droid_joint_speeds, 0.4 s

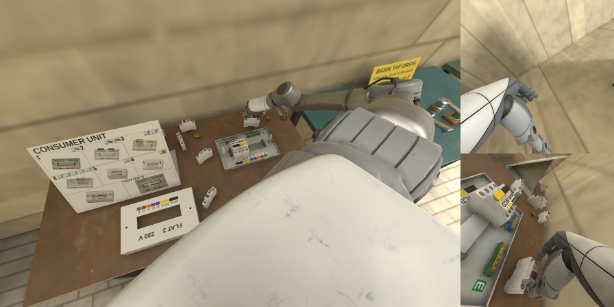R joints -5 72 -31 79 -47 21 74, 491 -569 76, 30 -23 -93, 68 73 4, 31, tips 13 18 134, 16 85 135, 7 47 80, -11 44 71. L joints -25 54 74 123 -95 52 -87, 378 537 671, 84 -53 7, -54 -84 7, 104, tips 9 10 133, 25 -112 135, 6 -113 135, -11 -113 131. Torso joints 934. Base. Head -43 58. Camera 101 -48 759, 38 -36 -85, -69 -73 0

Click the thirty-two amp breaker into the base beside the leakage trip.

[0.02, -0.04, -0.01, -0.05, 0.00, 0.01, -0.03, 0.88, -0.003, 0.003, -0.002, 0.000, -0.016, 0.000, 0.000, 0.000, 0.000, 0.000, 0.000, 0.000, 0.00, 0.00, 0.00, 0.00, 0.00, 0.00, 0.01, 0.00, 0.000, 0.000, 0.000, 0.000, 0.000, 0.000, 0.000, 0.000, 0.000, 0.000, 0.000, 0.000, 0.000, 0.000, 0.000, 0.000, 0.00, 0.00]
